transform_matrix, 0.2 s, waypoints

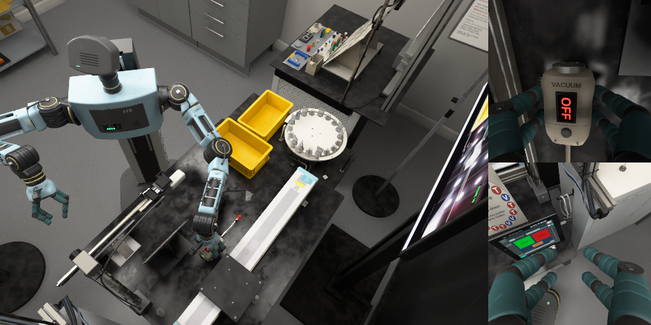R 467 -232 1046, 55 15 -82, 26 -97 0, 35, tips 18 -25 131, 19 25 131, -19 25 131, -19 -25 131. L 613 265 830, 8 6 -99, -79 -61 -10, 58, tips 19 36 131, 19 -38 131, -19 -38 131, -19 37 131. Base. Camera 1015 238 2110, -51 16 -85, 22 97 5
right matrix: 0.792 0.260 0.553 0.467 0.214 -0.966 0.147 -0.232 0.572 0.002 -0.820 1.046; gripper: 0.035; thumb: 0.018 -0.025 0.131; index: 0.019 0.025 0.131; middle: -0.019 0.025 0.131; ring: -0.019 -0.025 0.131
left matrix: 0.610 -0.788 0.082 0.613 -0.793 -0.607 0.061 0.265 0.001 -0.102 -0.995 0.830; gripper: 0.058; thumb: 0.019 0.036 0.131; index: 0.019 -0.038 0.131; middle: -0.019 -0.038 0.131; ring: -0.019 0.037 0.131
base: 0.000 0.000 0.000

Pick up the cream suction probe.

right matrix: 0.792 0.260 0.552 0.467 0.214 -0.966 0.147 -0.232 0.571 0.002 -0.821 1.046; gripper: 0.034; thumb: 0.018 -0.026 0.131; index: 0.019 0.026 0.131; ring: -0.019 -0.026 0.131
left matrix: 0.610 -0.788 0.083 0.613 -0.793 -0.607 0.060 0.265 0.003 -0.102 -0.995 0.830; gripper: 0.044; thumb: 0.019 0.029 0.130; index: 0.019 -0.024 0.129; middle: -0.019 -0.024 0.129; ring: -0.019 0.024 0.129
